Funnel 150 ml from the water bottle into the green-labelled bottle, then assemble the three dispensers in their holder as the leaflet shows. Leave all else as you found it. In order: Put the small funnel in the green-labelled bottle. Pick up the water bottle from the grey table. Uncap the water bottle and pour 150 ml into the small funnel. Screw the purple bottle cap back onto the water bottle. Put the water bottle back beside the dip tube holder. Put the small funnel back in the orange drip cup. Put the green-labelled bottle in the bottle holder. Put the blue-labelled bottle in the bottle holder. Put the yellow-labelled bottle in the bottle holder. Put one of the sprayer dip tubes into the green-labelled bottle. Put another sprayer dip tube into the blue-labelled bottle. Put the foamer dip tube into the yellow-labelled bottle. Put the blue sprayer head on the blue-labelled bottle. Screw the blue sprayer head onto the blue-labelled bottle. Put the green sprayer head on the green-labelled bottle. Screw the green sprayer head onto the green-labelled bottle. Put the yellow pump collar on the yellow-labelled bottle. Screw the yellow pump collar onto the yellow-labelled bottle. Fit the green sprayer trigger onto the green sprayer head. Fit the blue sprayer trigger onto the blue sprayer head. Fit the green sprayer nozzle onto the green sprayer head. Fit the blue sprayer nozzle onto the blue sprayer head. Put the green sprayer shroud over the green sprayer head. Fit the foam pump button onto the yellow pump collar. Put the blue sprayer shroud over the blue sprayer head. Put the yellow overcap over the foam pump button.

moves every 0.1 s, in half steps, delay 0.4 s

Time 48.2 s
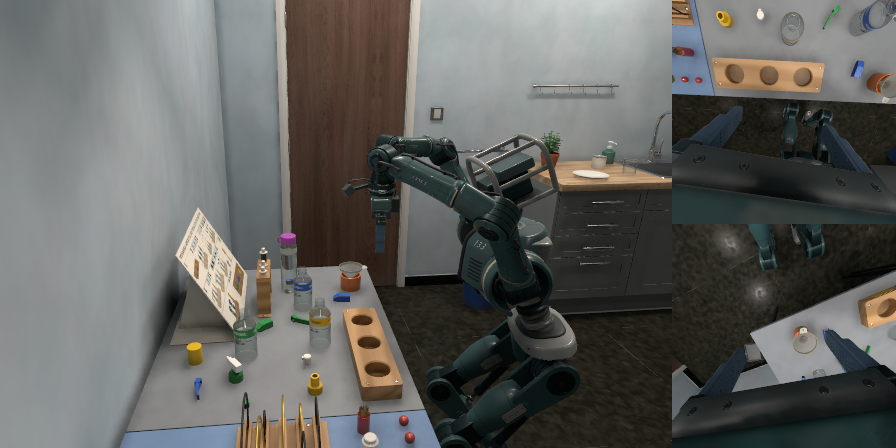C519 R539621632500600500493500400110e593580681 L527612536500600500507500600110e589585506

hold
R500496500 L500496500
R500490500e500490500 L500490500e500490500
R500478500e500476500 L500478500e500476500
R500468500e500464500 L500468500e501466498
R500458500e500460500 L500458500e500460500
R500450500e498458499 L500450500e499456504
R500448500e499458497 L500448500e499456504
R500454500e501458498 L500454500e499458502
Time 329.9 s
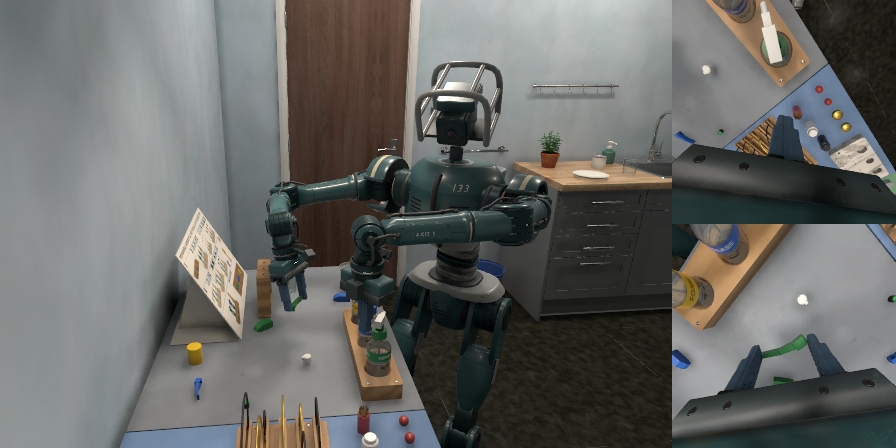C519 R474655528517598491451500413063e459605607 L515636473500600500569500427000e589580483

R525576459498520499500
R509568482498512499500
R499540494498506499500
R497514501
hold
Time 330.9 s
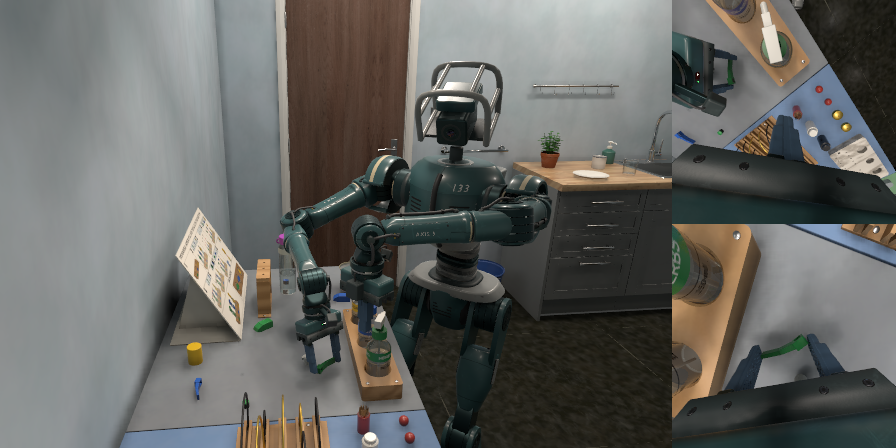C519 R492682502515597482423500436063e470619585 L515636473500600500569500427000e589580483

hold
R497502501500502500500
R497506501
R500510500502502501500
R500512500
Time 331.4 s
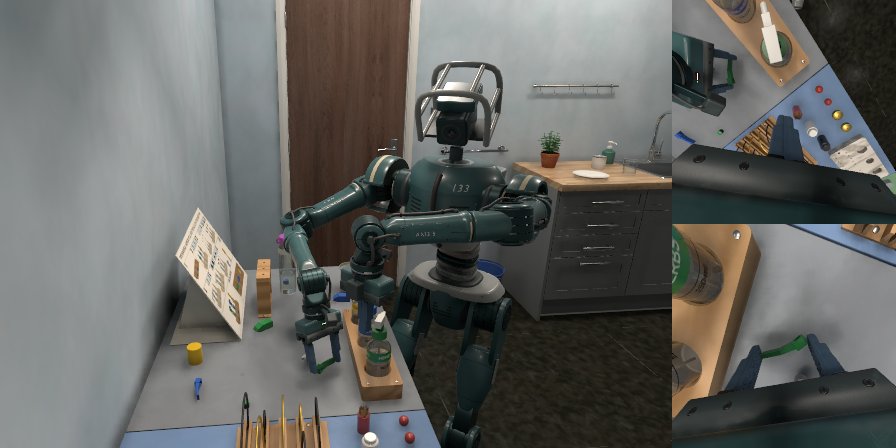C519 R492682503515597482423500436063e469619585 L515636473500600500569500427000e589580483

R500510500
R500510500
R503510499
R503510499
R500508500
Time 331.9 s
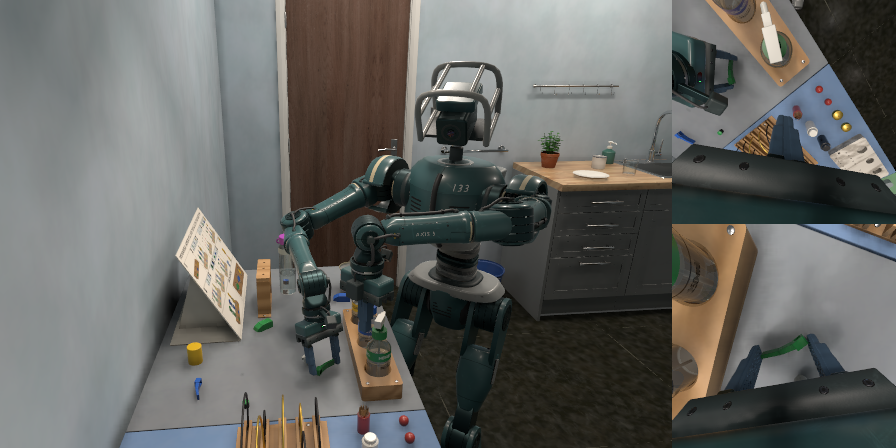C519 R492684503514598483422500437063e470619585 L515636473500600500569500427000e589580483

R498508499
R500510500
R500500500
hold
hold
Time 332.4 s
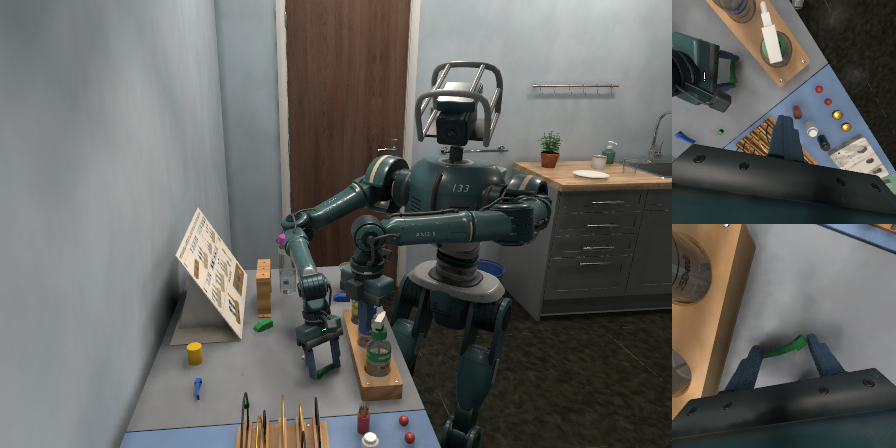C519 R492686503514598483422500437063e470620584 L515636473500600500569500427000e589580483

hold
hold
hold
R500500500500500500490
R500500500500500500513
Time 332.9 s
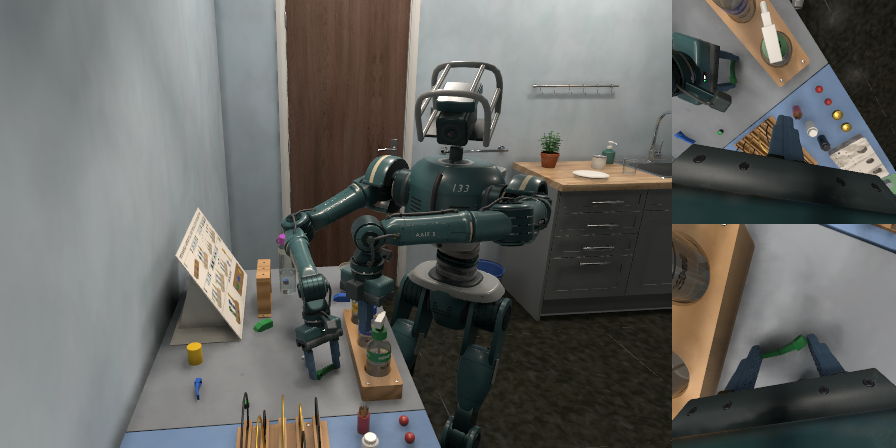C519 R492686503514598483422500437063e470620584 L515636473500600500569500427000e589580483

hold
hold
hold
R499496502
R496472507
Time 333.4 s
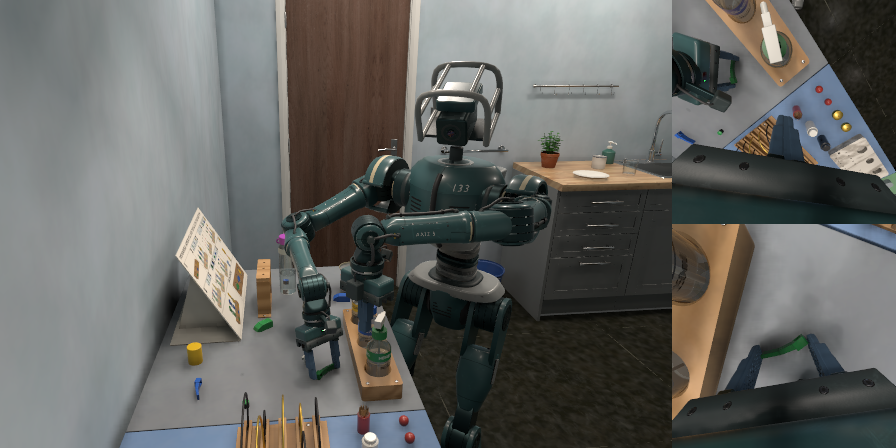C519 R492686503514598483422500437063e470620584 L515636473500600500569500427000e589580483

R491444513
R487426534503500502500
R482424560507500504500 L497504505500500500526
R477424585508500506500 L483528525
R474424600509500508500 L468554551
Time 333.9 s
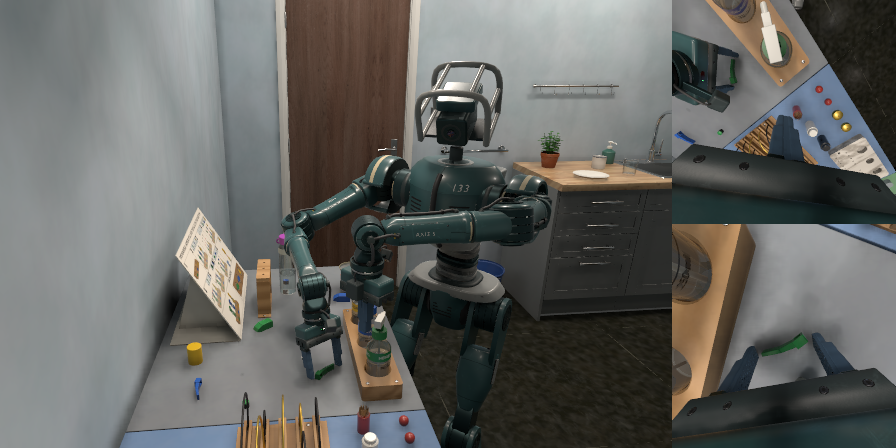C519 R491684503514598483422500437076e470619585 L515636473500600500569500427000e589580483

R473422609511500509500 L454574573500502500500
R475422610512500508500 L450582582500504500500e447540529
R475424610513500506500 L450586587e444538537
R475426610512500508500 L453586589500502500500
R474426612510498507500 L459584583500504500500
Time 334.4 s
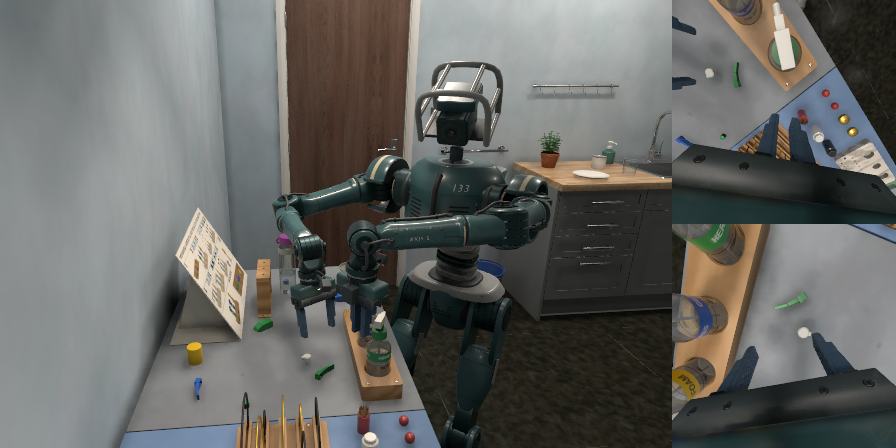C519 R487664520509599487422499437076e461609599 L511642478500600500569500427020e586583485

R475426610508498506500 L465584571
R477430603508500503500 L477578545501502503500
R480438595506500502500 L489568519
R484448578 L496540502
R488458562
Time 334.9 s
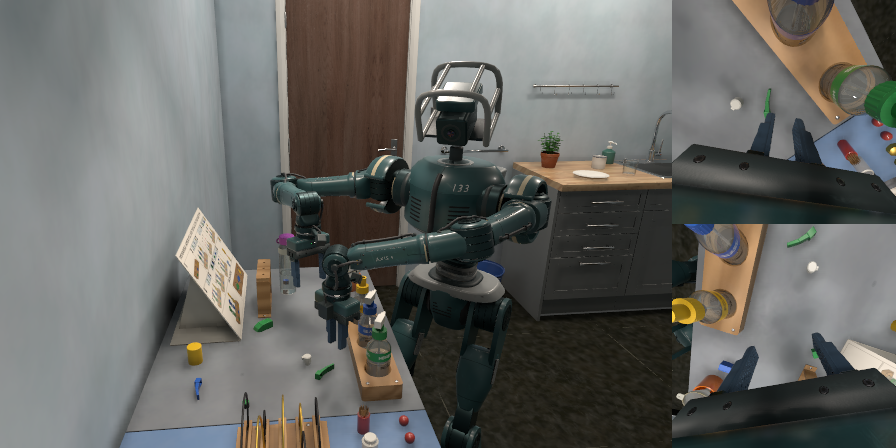C519 R480643550502600496422499437076e457599623 L499664500501600500566499425026e572595495

R493476536502500501500 L498500499
L500500500
hold
hold
hold
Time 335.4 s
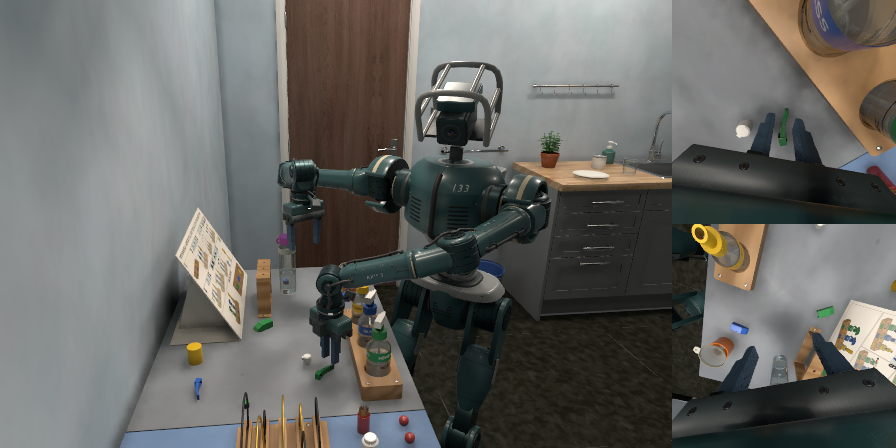C519 R475628572500600499423500437076e461593643 L495678506500600500566500425026e568604500

hold
L501502498498502499500
L502508497498502499492
L503522499e494506506
L502534501
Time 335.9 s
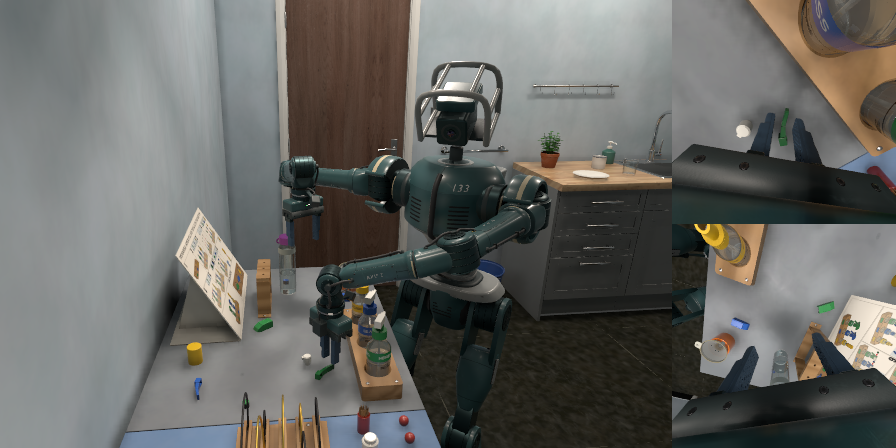C519 R475627574500600499422500437076e461593644 L495678507500600500566500425026e568604500

L499534502
L500526500
L501514498
hold
hold
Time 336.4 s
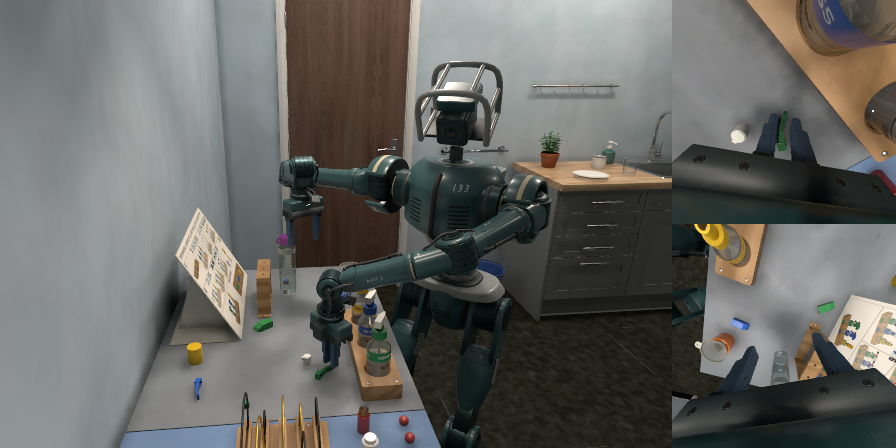C519 R475627574500600500422500437076e461593644 L496682506500600499565499424018e567605501

L500502500500500500482
hold
hold
hold
hold
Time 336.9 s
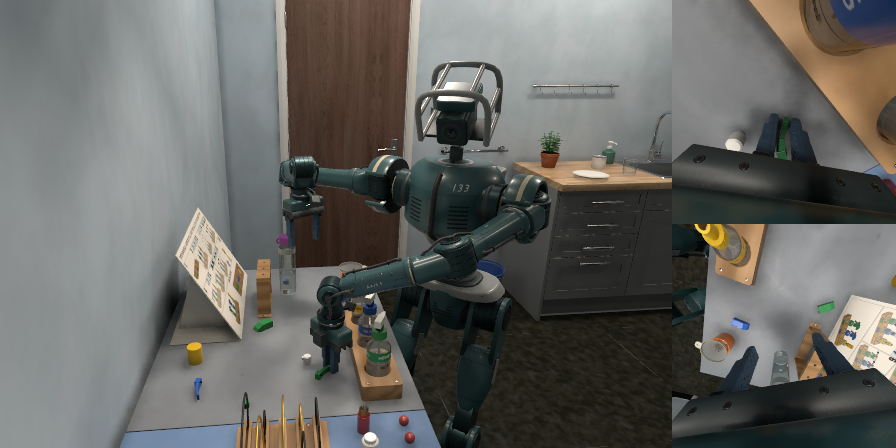C519 R475627574500600499422500437076e461593644 L496686506500600500565500424018e567607502

L501492498
L501482498
L498466499
L499460502
L500472500
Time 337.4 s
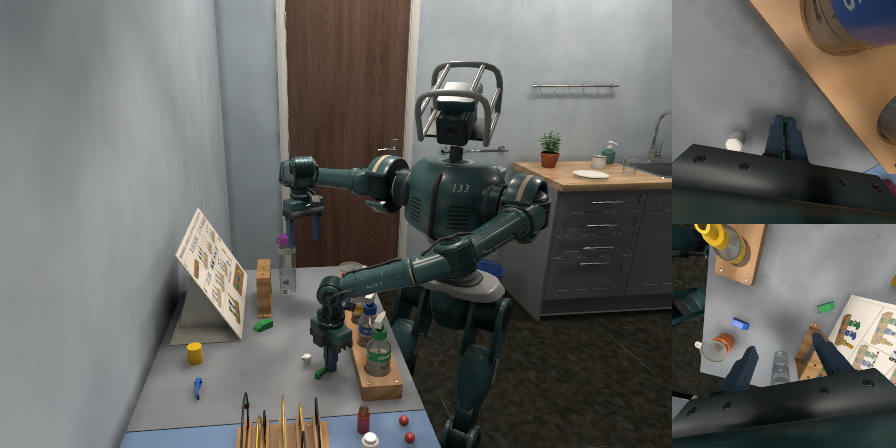C519 R475627574500600500422500437076e461593644 L496686506500600500565500424004e567607502

hold
hold
hold
L487462484498508513500
R503500495500498500460 L476422465496518528500e533450457
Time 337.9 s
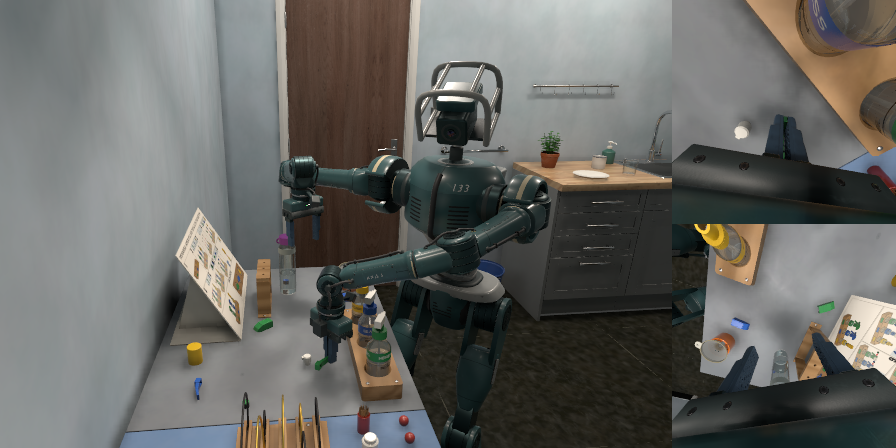C519 R475627574500600499422500437076e461593644 L496679506500600500565500424004e568603500

R520498466500486500500e488498456 L480394446492526538500e561436437
R539496434500472500500e479490419 L495388439489532546500e585436429
R554494408502456501500 L511386433485534552500
R563494398502442501500 L528396432482534553500
R565492394500434500500e499480367 L543408435477532552500
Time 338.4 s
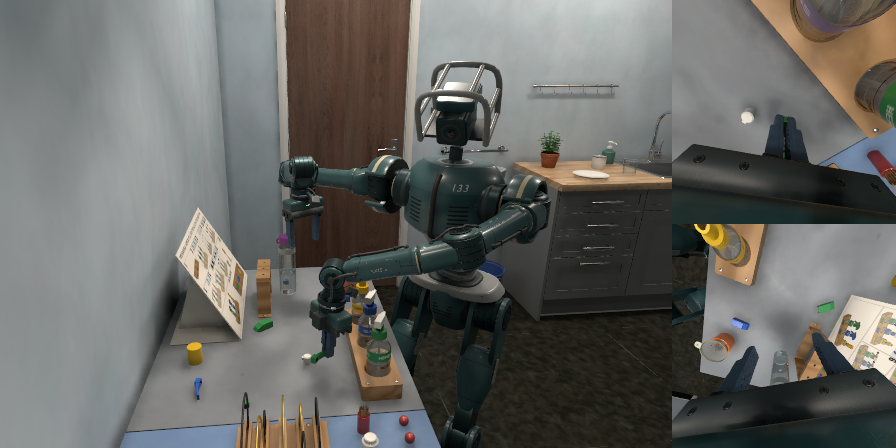C519 R475627573500600499423500436073e461593644 L493670503490599498560504420004e571598495

R566492397500430500500e509470381 L558426438475530553500
R565492402498426499500e520468386 L573446448469530554500
R564496403498426499500e529474392 L583468454467528553500
R562500407497426501500e536482395 L590496466466524552500
R558502413499430502500e541494402 L589518478467520550500
